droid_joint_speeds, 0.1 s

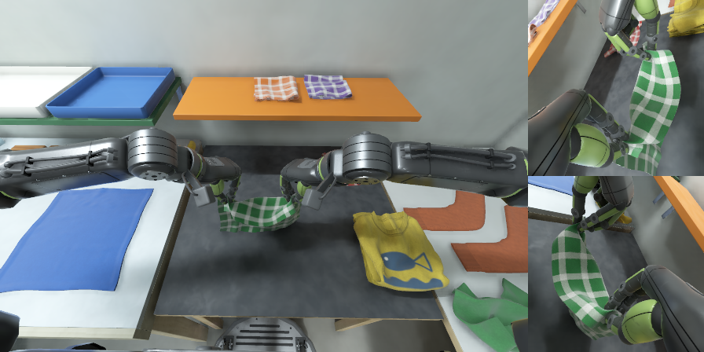R joints 86 47 -88 130 63 -63 44, 392 -66 195, 0 0 -100, 71 71 0, 0, tips 16 41 123, 23 54 125, 6 51 124, -10 43 56, -22 42 51. L joints 84 52 -85 131 66 -63 39, 391 93 197, -1 1 -100, -71 70 1, 0, tips 15 -35 126, 23 -47 125, 8 -48 126, -10 -42 56, -22 -42 51. Torso joints 463. Base. Camera 101 2 609, 66 1 -75, 2 -100 0

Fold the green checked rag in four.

[-0.02, -0.06, -0.21, -0.31, -0.06, 0.27, -0.17, 1.00, 0.000, 0.000, 0.000, 0.000, 0.000, 0.000, 0.000, 0.000, 0.000, 0.000, 0.000, 0.000, 0.000, 0.000, 0.000, -0.13, -0.10, -0.07, -0.31, -0.09, 0.17, -0.18, 1.00, 0.000, 0.000, 0.000, 0.000, 0.000, 0.000, 0.000, 0.000, 0.000, 0.000, 0.000, 0.000, 0.000, 0.000, 0.000, 0.014, 0.000, 0.000, 0.00]
